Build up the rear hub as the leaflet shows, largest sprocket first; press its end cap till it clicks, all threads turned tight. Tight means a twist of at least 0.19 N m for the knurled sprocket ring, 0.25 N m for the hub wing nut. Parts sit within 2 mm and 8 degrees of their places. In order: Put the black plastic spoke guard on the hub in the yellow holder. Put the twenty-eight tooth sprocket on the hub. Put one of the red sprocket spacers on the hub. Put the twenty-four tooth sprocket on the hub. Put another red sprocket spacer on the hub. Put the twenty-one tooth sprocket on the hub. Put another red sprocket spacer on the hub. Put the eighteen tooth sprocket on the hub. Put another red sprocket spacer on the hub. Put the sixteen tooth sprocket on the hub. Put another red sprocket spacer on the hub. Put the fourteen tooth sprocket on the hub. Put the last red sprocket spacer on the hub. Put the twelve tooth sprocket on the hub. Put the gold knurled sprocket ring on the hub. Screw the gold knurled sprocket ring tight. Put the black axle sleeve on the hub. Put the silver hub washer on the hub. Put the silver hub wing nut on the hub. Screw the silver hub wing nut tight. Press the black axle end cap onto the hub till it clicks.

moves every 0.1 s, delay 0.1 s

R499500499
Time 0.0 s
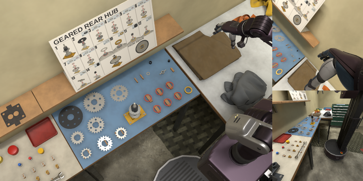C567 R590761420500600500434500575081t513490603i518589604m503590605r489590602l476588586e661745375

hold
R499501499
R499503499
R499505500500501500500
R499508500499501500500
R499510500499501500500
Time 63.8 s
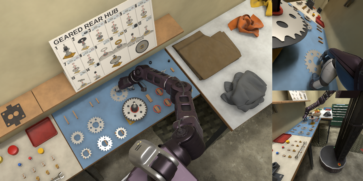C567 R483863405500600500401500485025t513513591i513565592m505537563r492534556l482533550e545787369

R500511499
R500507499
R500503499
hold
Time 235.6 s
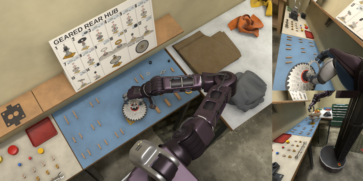C567 R495819372495600492402497521048t513508605i520569605m505568605r491534551l482534546e584761367

R501526501499503500500
R499525499
R499518499
R499509499t499505500i499498500r500500499
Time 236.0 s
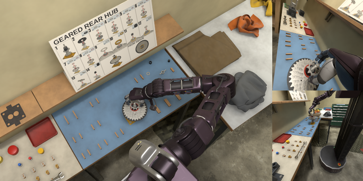C567 R496829373495599491403497524048t513508605i520569605m505568605r491534551l482534546e584764366

R499503499
hold
hold
R499502499
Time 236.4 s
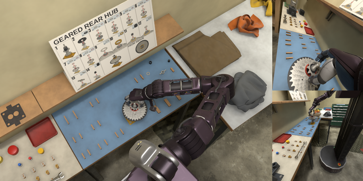C567 R496830374495599491403497524048t512508605i520569605m505569605r491534551l482534546e584766366

R499504499500501499500
R500505499
R500504499
R499503499
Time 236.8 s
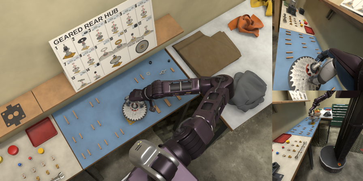C567 R496832373495599491403498525048t512508605i520569605m505569605r491534551l482534546e583767366

R499502499
R499502499
R499501498
Rt501505500
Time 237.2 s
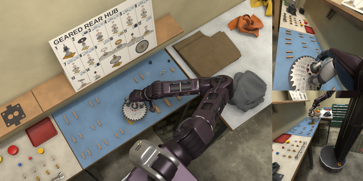C567 R496833373495599491403498525048t512508605i520569605m505569605r491534551l482534546e583767366

R499500498502500499500
R499501498504500498500
R499502498506499497500
R499503498506499497500
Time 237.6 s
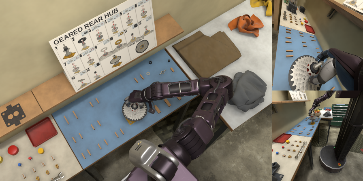C567 R496834373497600495403499525048t512509605i520569605m505569605r491534551l482534546e583768366

R499503498506500497500
hold
R499501499t501504500m500498500
Rt500501500i500499500m500499500
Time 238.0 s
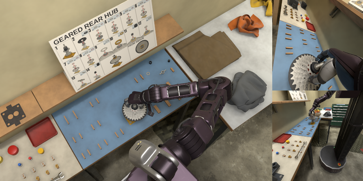C567 R496835373501600501403500524048t512509605i520570605m505569605r491534551l482534546e582770366

Rt500499500i500501500m500501500
Rt500497500i500503500m500503500
R500500499t500495500i500505500m500505500
Rt500494500i500506500m500508500r500500502l500500501
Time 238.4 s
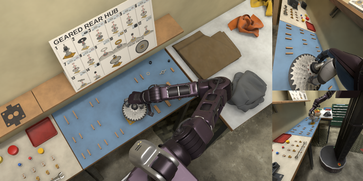C567 R496835373501600501403500524052t512507605i520572605m505571605r491534551l482534546e582770366

Rt500496500i500504500m500506500
Rm500503500r500500503l500500501
Rl500500501
Rm500499500r500500502l500500501
Rl500500501
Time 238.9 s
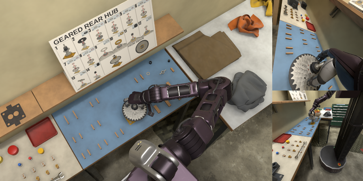C567 R496835373501600501403500524062t512502605i520576605m505577605r491534554l481534548e582770366

Rr500500501
Rl501500501
R499498499
R500491499
R501485500t500504500i500495500m500495500l500499501
R507486503
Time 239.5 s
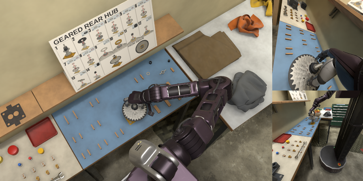C567 R496833373501600501403500524062t512502605i520576605m505576605r491534555l482534549e582769366

R514492506
R521497510t500502500
R527500512t501510500i500495500m500495499r500500499l501500499
R533502515t500502500i500498500m500498500r500499500l501500500
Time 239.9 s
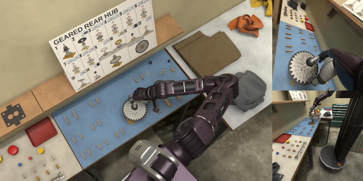C567 R503830376500600501403500524053t512506605i520571605m505571605r491534555l482533550e586763365

R538503518i500501500m500501500r500500501
R543505520500499499500r500500501l500500501
R545506521500498499500
R542507520500497500500t500499500
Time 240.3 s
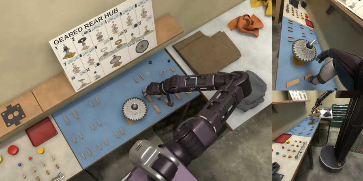C567 R520831384501600501403501523051t512508605i520571605m505571605r492534556l482533550e593751362

R537507518500496500500
R535508517500495500500
R538511518500494500500
R542514520500493500500
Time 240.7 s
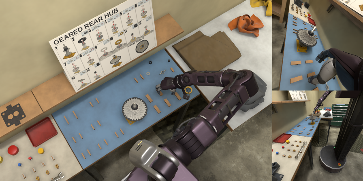C567 R537835392501600501402501518051t512507605i520571605m505571605r492534556l482533550e596745360

R543517521500493501500
R541520521500493501500
R538523520500493500500
R535525517500494500500
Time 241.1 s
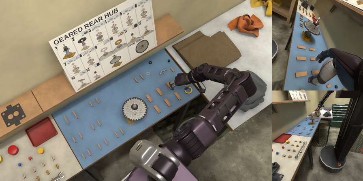C567 R557844402500600500400500507051t512507605i520571605m505571605r492534556l482533550e594751361

R530525514500494500500e489535502
R524524511500493499500e488539499
R517521507500495499500
R509515504
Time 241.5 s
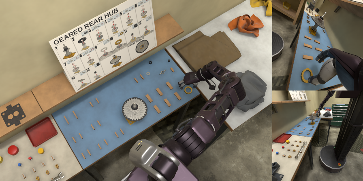C567 R567853406499600500400499498051t512507605i520571605m505571605r492534556l482533550e591762362

R504508501501499499500
hold
R500500499
hold
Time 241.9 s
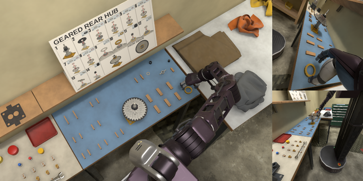C567 R569856407500600500400500497051t512507605i520571605m505571605r492534556l482533550e588769362

R499500500
R498505499
R498511499e493517497
R498515499e490523496
R499515499e488522497
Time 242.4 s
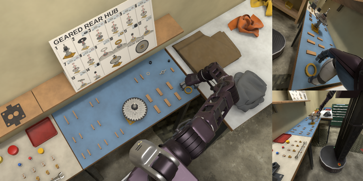C567 R568859407500600500400500497051t512507605i520571605m505571605r492534556l482533550e587772361

R499511499e489517499
R499506499e493511499
hold
hold
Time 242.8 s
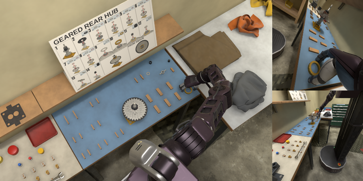C567 R568864407500600500400500497051t512507605i520571605m505571605r492534556l482533550e583778360

hold
Rt500509500i500490500m500491500
Rt500503500i500498500m500498500
Rt501508500i500496500m500496500r500500498l500500499
